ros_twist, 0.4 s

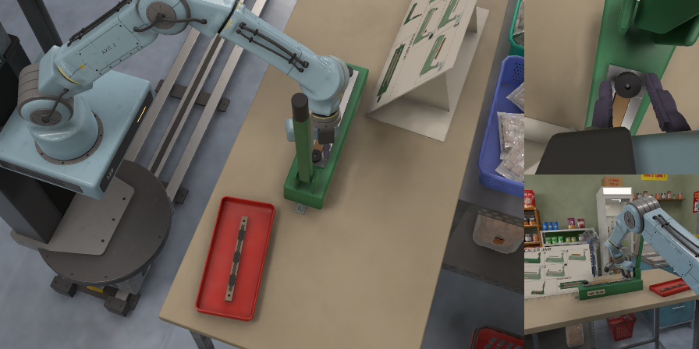R 675 81 92, 14 -31 -94, -91 -42 0, 37. Base. Camera 823 -599 1329, -18 42 -89, 94 34 -3

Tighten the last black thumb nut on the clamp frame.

twist: {linear: {x: -0.029, y: 0.013, z: 0.001}, angular: {x: -0.01, y: -0.01, z: 1.84}}
gripper: {position: 0.030}
cmd_vel: {linear: {x: 0.000, y: 0.000}, angular: {z: 0.000}}
